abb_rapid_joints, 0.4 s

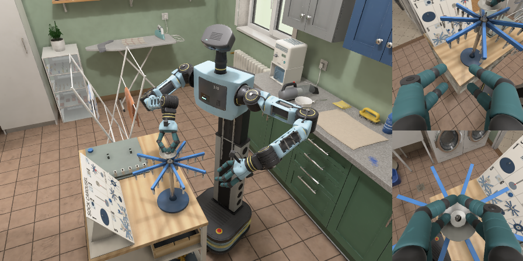R joints 68 12 -60 100 47 -83 123, 524 90 350, 49 42 -76, 65 -76 1, 0, tips 19 -7 130, 19 6 130, -19 21 131, -19 -20 131. L joints 52 93 -54 97 137 -62 21, 477 369 330, 38 -67 -64, -87 -49 0, 34, tips 18 25 131, 19 -25 131, -19 -25 131, -19 25 131. Torso joints 853. Base. Camera 1160 881 1155, -59 -57 -57, -69 73 -1
T_ROB_R: MoveAbsJ [67.8,11.7,-60.3,100.0,47.3,-83.4,122.7], vmax, fine, tool0;
T_ROB_R: g_MoveTo 0.0;
T_ROB_R: Set_thumb [18.6,-6.9,130.1];
T_ROB_R: Set_index [18.6,6.4,130.2];
T_ROB_R: Set_middle [-18.6,21.5,130.9];
T_ROB_R: Set_ring [-18.6,-19.9,130.9];
T_ROB_L: MoveAbsJ [51.5,93.2,-54.4,97.4,137.1,-62.3,21.3], vmax, fine, tool0;
T_ROB_L: g_MoveTo 34.2;
T_ROB_L: Set_thumb [18.3,25.3,130.6];
T_ROB_L: Set_index [18.6,-25.1,131.2];
T_ROB_L: Set_middle [-18.6,-24.7,131.1];
T_ROB_L: Set_ring [-18.6,24.8,130.8];
Set_torso [852.6];
Set_base [0.0,0.0,0.0];

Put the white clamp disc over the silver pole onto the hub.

T_ROB_R: MoveAbsJ [66.9,10.9,-61.3,99.3,45.7,-82.3,123.6], vmax, fine, tool0;
T_ROB_R: Set_thumb [18.6,-5.3,129.3];
T_ROB_R: Set_index [18.6,4.3,129.2];
T_ROB_R: Set_middle [-18.6,16.4,129.5];
T_ROB_R: Set_ring [-18.6,-15.0,129.5];
T_ROB_L: g_MoveTo 34.4;
T_ROB_L: Set_index [18.6,-25.3,131.5];
T_ROB_L: Set_middle [-18.6,-24.2,131.0];
T_ROB_L: Set_ring [-18.6,25.0,130.8];
Set_base [0.1,0.0,0.0];
